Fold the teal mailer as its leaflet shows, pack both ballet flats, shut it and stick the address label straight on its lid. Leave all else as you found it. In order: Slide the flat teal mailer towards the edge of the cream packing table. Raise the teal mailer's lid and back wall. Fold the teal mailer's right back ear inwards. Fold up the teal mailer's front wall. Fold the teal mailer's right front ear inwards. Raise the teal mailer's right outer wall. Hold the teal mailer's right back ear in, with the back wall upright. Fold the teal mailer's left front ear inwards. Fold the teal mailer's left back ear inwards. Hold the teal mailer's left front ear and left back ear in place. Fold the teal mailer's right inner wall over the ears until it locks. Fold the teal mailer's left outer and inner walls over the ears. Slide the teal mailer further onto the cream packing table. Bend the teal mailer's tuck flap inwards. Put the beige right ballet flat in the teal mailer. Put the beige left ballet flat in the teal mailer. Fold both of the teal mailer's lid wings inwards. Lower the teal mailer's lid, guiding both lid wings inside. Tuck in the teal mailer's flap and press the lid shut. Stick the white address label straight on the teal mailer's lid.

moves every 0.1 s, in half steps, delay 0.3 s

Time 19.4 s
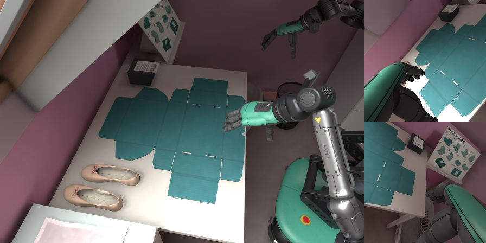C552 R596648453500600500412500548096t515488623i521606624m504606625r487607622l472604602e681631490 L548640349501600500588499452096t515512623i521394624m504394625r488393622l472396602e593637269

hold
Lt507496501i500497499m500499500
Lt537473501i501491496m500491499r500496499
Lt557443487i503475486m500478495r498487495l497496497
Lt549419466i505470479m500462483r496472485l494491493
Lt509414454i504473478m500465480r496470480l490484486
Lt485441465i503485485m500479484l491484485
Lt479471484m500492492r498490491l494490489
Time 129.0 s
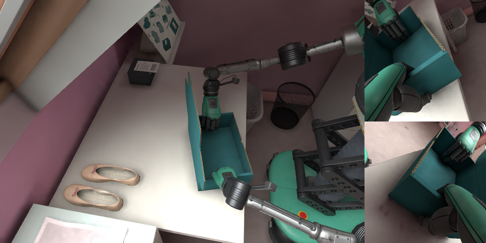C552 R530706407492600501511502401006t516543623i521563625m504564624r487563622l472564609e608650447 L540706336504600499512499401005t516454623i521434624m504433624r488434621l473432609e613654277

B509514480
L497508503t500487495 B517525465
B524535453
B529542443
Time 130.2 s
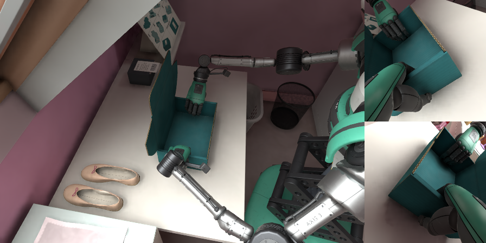C552 R515706428492600503476501403006t516543623i521564625m504564624r487563622l472564609e602650439 L499706359503600498476499403005t516454623i521435624m504433624r488434621l473432609e546654278

Lt499486494 B514521471
B507511485
Lr500501500
hold
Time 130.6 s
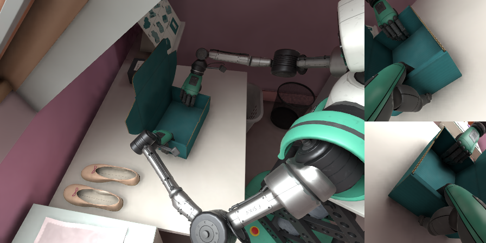C552 R511706440493600505460501408006t516543623i521564625m504564624r488563622l472564609e599650436 L483706374503600497460499408005t516455623i521435624m504433624r488434621l473432609e517654287

hold
L505504504500500500500r500502499
Lt501486494
hold
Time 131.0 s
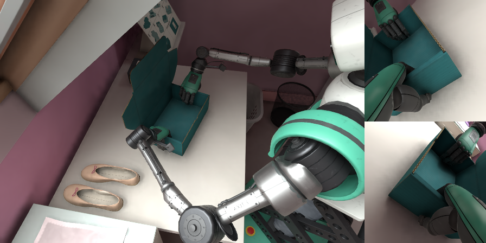C552 R511706442493600505458501409006t516544623i521564625m504564624r488563622l472564609e598650436 L481706377503600497458498409005t515454623i521435624m504433624r487434621l473432609e513654289

Rt501516493
hold
hold
Rt501511496i500498500r500497499 L503506503501500494500t501487494i500504499
Rt500503499i500499500m500499500r500499500 L502506505500500489500t501489495i500503499
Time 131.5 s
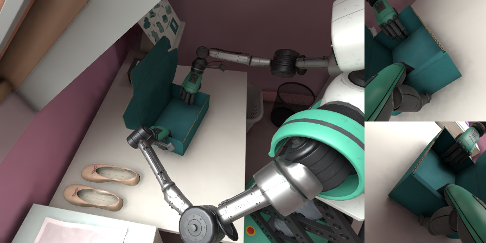C552 R511706442493600505458501409006t516543623i521564625m504564624r488563622l472564609e598650436 L482706378502600497458498409005t515454623i521435624m504433624r487434621l473432609e513654289

Rt500499500i500501500m500501500r500501500l500501500 L502506505499500487500t501489496i500502500r501501500
Rt500499500i500502500m500502500r500502500l500502500 L502508505499500487500t501490496m500499500
Rt500500499i500503500m500503500r500503500l500503500 L500510504500500485500i500501500
R498496499t501500499i500503500m500503500r500503500l500503500 L500512504500500485500
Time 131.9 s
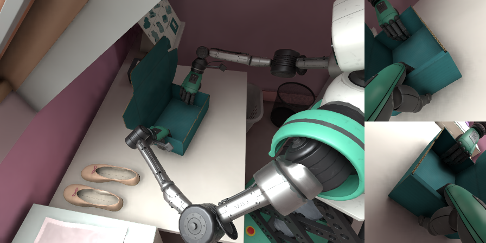C552 R511706442493600505458501409007t516542624i521564625m504564624r488563622l472564609e598650436 L482706378507600497458500409006t515455623i521435624m504434624r487434621l473432609e512655290

R498472499499500497500t501493499i500507500m500506500r500506500l500506500 Lr499500500
R497444501496500494500t501481500i500512501m500512501r500510500l500510500
R496418500494500493500t501478500l500509500 Lm500501500
R497406503494502493500t500486500i500505500m500505500 Lt501491497i500503499
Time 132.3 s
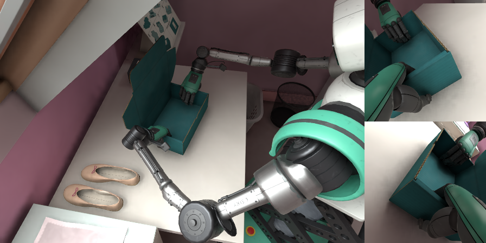C552 R511705442493600504458501409015t515537624i521567625m504567624r488567622l472568609e598650436 L482706378512599498457504410007t514456624i521435625m504433624r488435621l473432609e512655293

R505406513489510500500t500496500i500499499m500499500
R513414521481518509500t499501501i500497500m500497500
R524432530472528519500 L500512500495498491500
R530448537467534525500
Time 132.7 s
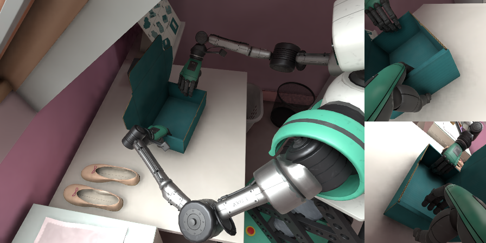C552 R511686442496600500456499410046t516517624i521578626m504578625r488576622l472577609e597645438 L482706379512599499457504410006t515454623i521433625m504433624r487435621l473432609e512655293

R533458540466538529500t500501500
R533458538466538529500
R533458538466538529500 Lt502491497
R530462537468536528500
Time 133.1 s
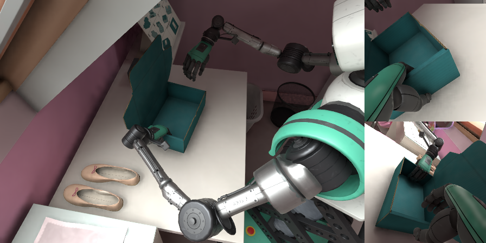C552 R516672448479596483440473424042t515518625i521575626m504575625r488576622l472577609e608650444 L482706379512599498457504410006t515454623i521433625m504433624r487435621l473432609e512656293

R524470530474530524500e556536487
R516480522481522518500 Li499504499
R508490512490512509500
hold
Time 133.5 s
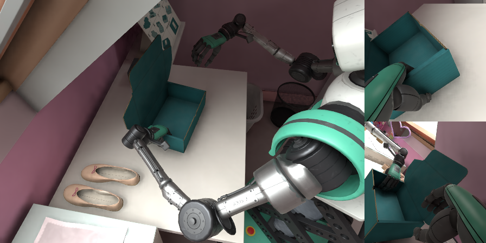C552 R522662456453584471432445452041t515519625i521575626m504575625r488576622l472577609e623661443 L482706379512599498457504410006t515454624i521433625m504433624r487435621l473432609e512656293

hold
hold
hold
hold
R496502498
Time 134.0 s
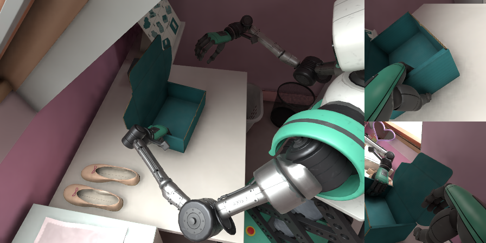C552 R524660458446579469432438461041t515519625i521575626m504575625r488576622l472577609e629665441 L482706379512599498457504410006t515454624i520433625m504433624r487435621l473432609e512655293

Lt502491496
hold
R497502501
hold
Ri500501500
Rt515507500i501510500m500505501r500501500
Rt540526493i502533495m500521503r499512501l499504499
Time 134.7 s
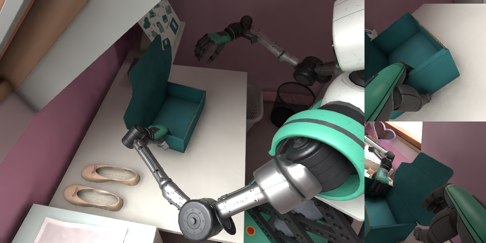C552 R524660457446579469432438461041t515519625i521575626m504575625r488576622l472577609e629665441 L482706379512599498457504410006t515454623i520433625m504433624r487435621l473432609e512655293

Rt551547478i504553483m500554494r498529499l496513498
Rt535561462i505550476m501559485r496555484l491531489
Rt500562455i504533478m501545480r496550479l490537480
Rt486541469r498529484l494525483
Rt490516488m500510491r499509493
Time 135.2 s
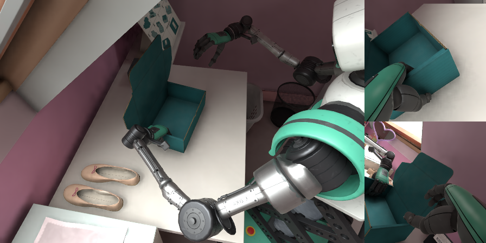C552 R524660457446579469432438461048t556542618i523609621m504602628r487590623l470583609e629665441 L482706379512599498457504410006t515454623i520433625m504433624r487435621l473432609e512655293

Rt496501501i501497503m500498502r500500499l499505495
Rt496492511i502491509m500451519r501473515l500494505
Rt488486516i502478517m501403499r505421509l505460516
Rt479482515i501474517m501407456r507404468l514424497
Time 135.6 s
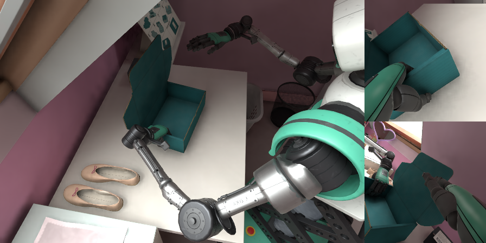C552 R524660457446579469432438461027t560602574i527642599m504647608r483639604l461618590e629665441 L482706379512599498457504410006t515454623i520433625m504433624r487435621l473432609e512655293

Rt476487510i501482511m500448442r505434443l516430461
Rt482494503i500491504r502480450l520467452
Rt489495500i500497501l506495473
Rt494495499i500497501m500500494l500500492
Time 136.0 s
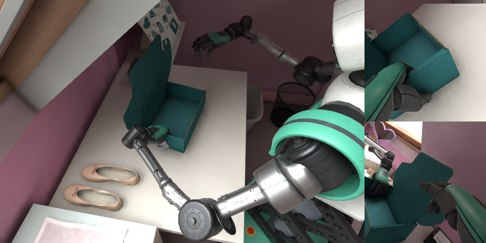C552 R524660457446579469432438461000t552585593i529621616m505552605r488557610l459570604e629665441 L482706379512599498457504410006t515454623i520433625m504433624r487435621l473432609e512655293

Ri500498501r500500498l500500498
Rt500492499r500501499e485510485
Rt498496499l500500498e468520469
R496500500t499497499l500500498e459520463
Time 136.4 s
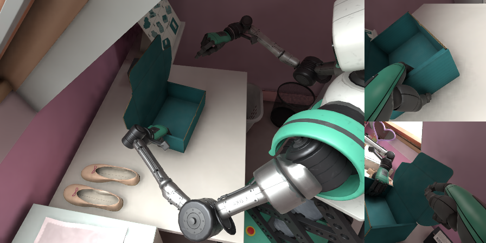C552 R524660457446579469432438461000t534588596i529611620m506540567r490537560l478537558e629665441 L482706379512599498457504410006t515454623i520433625m504433624r487435621l473432609e512655293

Re459516463
Re466510468
hold
hold
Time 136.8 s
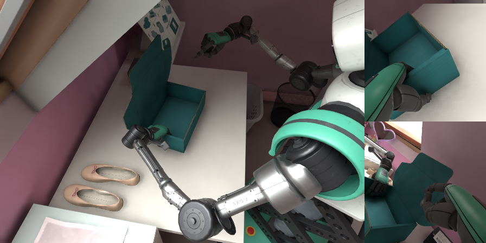C552 R523660457446578469432438461000t533579594i529610621m506540564r490538559l478537556e623668436 L482706379512599498457504410006t515454623i520433625m504433624r487435621l472432609e512656293

hold
R482480501498500504500e498488514
R463456499494498508500e489474526
R446436499492498514500e476460531
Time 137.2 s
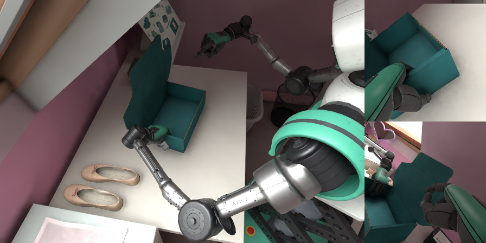C552 R523660457446579469432438461000t533578594i529610621m506540564r490538559l478537555e619669432 L482706379512599498457504410006t515454623i520433625m504433624r487435621l472432609e512656293

R432422497489498515500e465454531
R421422486485508515500e467462521
R416432472481520514500e480482507
R416450457476534511500e497504492
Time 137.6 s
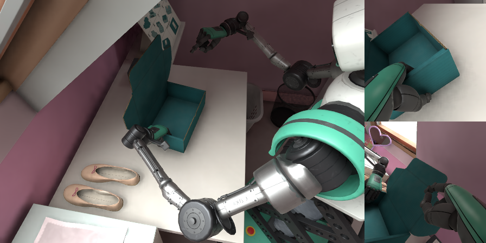C552 R516651457442574466436433462000t533578594i529610621m506540564r490538559l478537555e616664436 L482706379513599498457504410006t515454623i520433625m504433624r487435621l473432609e512655293

R420468444473544508500e508518486
R424478439472546505500e506518487
R428482440473546506500e496510489
R437502449478536506500e491508485
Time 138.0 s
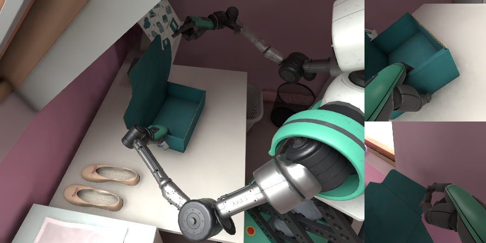C552 R499636452431563465439423481000t533578594i529610621m506540564r490538559l478537555e611659439 L482706379512599498457504410006t515454623i520433625m504433625r487435621l472432609e512656293

R454524456484524506500e490512478
R496532463e514524482
R538522467e542534490
R558522471499490508500e563526510 Li501504500
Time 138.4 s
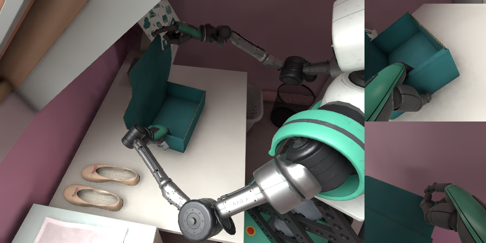C552 R483633441420556478441421515000t533578594i529610621m506540564r490538559l478537555e610660436 L482706379513599498457504410006t515454623i520433625m504433625r487434621l472432609e512656293

R558528473496478514500e576504537
R541530481494476513500e560484548 Lt503491496
R520528493496482509500e534480537 Li500504499
R505526498497486507500e510502502
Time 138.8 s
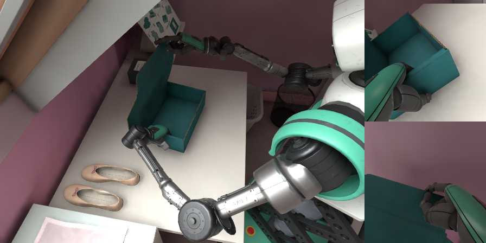C552 R488638433417552478444419519000t533578594i529612620m506540564r490538559l478537555e618666435 L482706379512599498457504410006t515454623i520433625m504433625r487434621l472432609e512655294

R503524497497484507500e496526470
R505524493496484509500i499491504
R503528493495480511500i498489505
R504546491491470516500i498487506 L500514496t502490497
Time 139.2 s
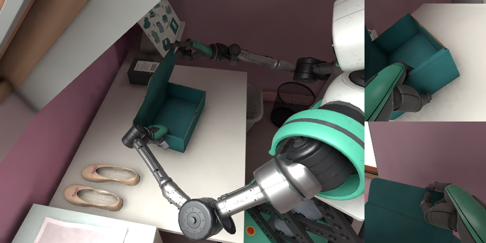C552 R495642430417543465450415514000t533578594i530616618m506540564r490538559l478537555e626665441 L482706379512599498457503410006t515454623i521433625m504433624r487435621l472432609e512656294

R503564488487462520500i497485507
R495580487483466523500
R486588487482476521500i493477510 Li500505499m500501500
R483574488483486519500i494480508
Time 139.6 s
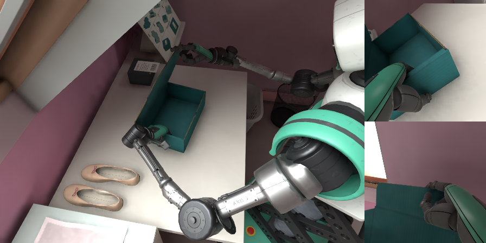C552 R498645428420532450458410511000t533578594i532621616m506540564r490538559l478537555e622672428 L482706379512599497457503410006t515454623i521433625m504433624r487435621l472432609e512655294

R485554489487494516500i496487504e461484485
R491532492492498508500e479488498
R494514498497500501500i497492502e495494502
Ri498493502
